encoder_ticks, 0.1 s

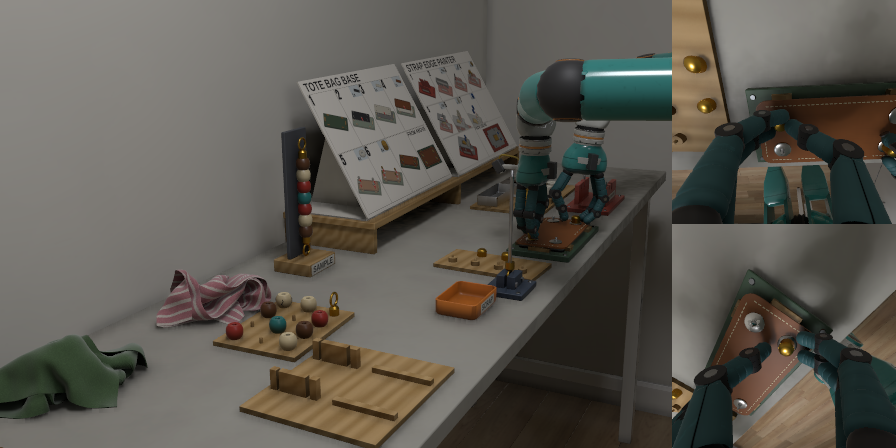R joints 73 68 -63 129 74 -82 -129, 388 -180 43, 11 6 -99, -89 -44 -13, 28, tips 0 -23 145, 12 22 147, -12 23 147. L joints 103 26 -85 84 -89 78 -26, 457 -51 46, 0 0 -100, -27 -96 0, 2, tips 0 9 142, 12 -3 143, -12 -17 146. Torso joints 455. Base. Camera 272 1489 484, 34 -90 -27, -94 -35 -3
2873,2821,1331,3516,2886,1116,576,28,0,-23,145,12,22,147,-12,23,147,3222,2342,1077,3009,1038,2932,1755,2,0,9,142,12,-3,143,-12,-17,146,455,0,0,2048

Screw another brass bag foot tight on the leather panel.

2868,2820,1327,3515,2879,1121,577,32,0,-23,145,12,27,148,-12,26,148,3222,2344,1076,3011,1038,2934,1759,21,0,19,145,12,-20,146,-12,-23,146,454,0,0,2048
